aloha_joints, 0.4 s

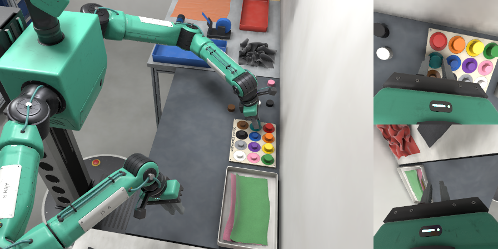R joints 71 75 -74 130 64 -77 -34, 512 -339 151, 42 1 -91, -91 -1 -42, 20. L joints 66 29 -72 81 54 -79 50, 735 159 37, 34 0 -94, 0 -100 0, 31. Torso joints 605. Base. Camera 637 -817 1092, -13 65 -75, 98 19 0
[1.157, 0.501, -1.257, 1.415, 0.934, -1.384, 0.868, 0.29, 1.247, 1.302, -1.285, 2.274, 1.125, -1.351, -0.590, 0.18, 0.605, 0.000, 0.000, 0.000]

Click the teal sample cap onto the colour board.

[1.145, 0.499, -1.261, 1.408, 0.924, -1.370, 0.868, 0.22, 1.247, 1.302, -1.285, 2.274, 1.124, -1.351, -0.590, 0.18, 0.605, 0.000, 0.000, 0.000]
